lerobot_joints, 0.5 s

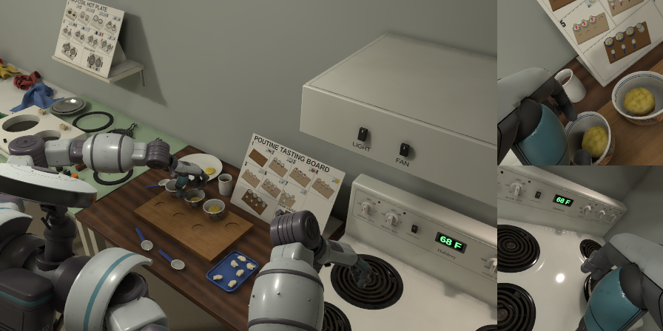R joints 109 122 -55 131 -100 92 -121, 341 -638 327, -1 0 -100, 63 -78 0, 119, tips 21 -14 152, 30 130 154, 6 130 155. L joints 114 39 -92 105 60 -61 50, 769 28 84, 0 0 -100, -91 41 0, 29, tips 24 -24 133, 25 -92 135, 9 -55 92. Torso joints 453. Camera -456 -780 1248, 74 34 -58, 41 -91 -1
{"right_j1.pos": 109.1, "right_j2.pos": 121.8, "right_j3.pos": -54.9, "right_j4.pos": 131.4, "right_j5.pos": -100.3, "right_j6.pos": 91.9, "right_j7.pos": -120.7, "right_grip.pos": 100, "right_thumb_x.pos": 21.3, "right_thumb_y.pos": -13.6, "right_thumb_z.pos": 151.9, "right_index_x.pos": 29.9, "right_index_y.pos": 129.6, "right_index_z.pos": 153.6, "right_middle_x.pos": 5.8, "right_middle_y.pos": 130.3, "right_middle_z.pos": 154.5, "left_j1.pos": 113.5, "left_j2.pos": 38.9, "left_j3.pos": -91.7, "left_j4.pos": 105.2, "left_j5.pos": 60.0, "left_j6.pos": -61.3, "left_j7.pos": 49.9, "left_grip.pos": 24, "left_thumb_x.pos": 24.3, "left_thumb_y.pos": -24.2, "left_thumb_z.pos": 133.3, "left_index_x.pos": 24.8, "left_index_y.pos": -92.4, "left_index_z.pos": 135.4, "left_middle_x.pos": 8.8, "left_middle_y.pos": -54.6, "left_middle_z.pos": 92.3, "t1.pos": 452.9}

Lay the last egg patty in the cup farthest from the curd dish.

{"right_j1.pos": 109.0, "right_j2.pos": 121.7, "right_j3.pos": -55.1, "right_j4.pos": 131.4, "right_j5.pos": -100.5, "right_j6.pos": 91.8, "right_j7.pos": -120.5, "right_grip.pos": 100, "right_thumb_x.pos": 21.2, "right_thumb_y.pos": -13.5, "right_thumb_z.pos": 151.9, "right_index_x.pos": 30.0, "right_index_y.pos": 129.5, "right_index_z.pos": 153.6, "right_middle_x.pos": 5.7, "right_middle_y.pos": 130.2, "right_middle_z.pos": 154.5, "left_j1.pos": 115.3, "left_j2.pos": 36.1, "left_j3.pos": -90.4, "left_j4.pos": 94.0, "left_j5.pos": 66.5, "left_j6.pos": -59.6, "left_j7.pos": 40.6, "left_grip.pos": 24, "left_thumb_x.pos": 24.3, "left_thumb_y.pos": -23.7, "left_thumb_z.pos": 133.3, "left_index_x.pos": 24.8, "left_index_y.pos": -92.5, "left_index_z.pos": 135.4, "left_middle_x.pos": 8.0, "left_middle_y.pos": -54.6, "left_middle_z.pos": 93.1, "t1.pos": 454.1}
